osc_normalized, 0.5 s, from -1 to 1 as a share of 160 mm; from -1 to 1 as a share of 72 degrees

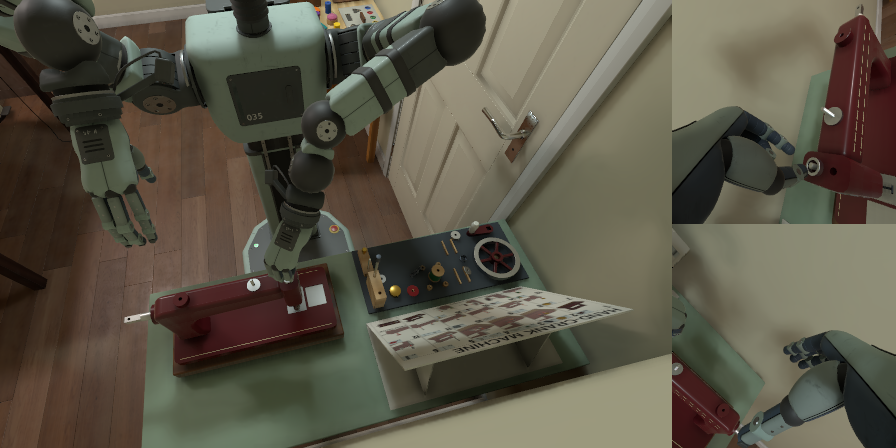R 437 -186 478, 0 0 -100, 100 0 0, 81, tips 13 -10 103, 18 89 104, 3 90 105, -11 90 102. L 471 -36 271, 5 -2 -100, -76 65 -5, 6, tips 13 -26 104, 13 -53 105, 5 -36 62, -8 -34 56. Base. Camera 750 -7 849, -52 13 -85, 24 97 0

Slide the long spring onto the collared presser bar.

[0.000, 0.003, 0.001, 0.000, 0.000, 0.000, -1.00, 0.000, 0.000, 0.000, 0.000, 0.000, 0.000, 0.000, 0.000, 0.000, 0.000, 0.000, 0.000, -0.001, 0.513, -0.095, 0.057, 0.008, 0.128, 0.62, 0.000, 0.038, 0.000, 0.001, -0.039, 0.000, 0.000, 0.000, 0.000, 0.000, 0.000, 0.000, 0.000, 0.000, 0.000]
